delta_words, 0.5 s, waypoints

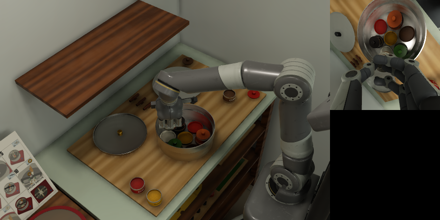R -30 1142 1033, -2 95 31, 7 31 -95, 9, tips 0 -30 180, 30 -17 152, 0 2 169, -30 -16 152. Base. Camera 1321, -3 73 69, 100 4 0

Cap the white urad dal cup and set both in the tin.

R left 7 down 8 away 26 ccw 11 close 9t500512497i500500500m500487492r500500500 B500500500
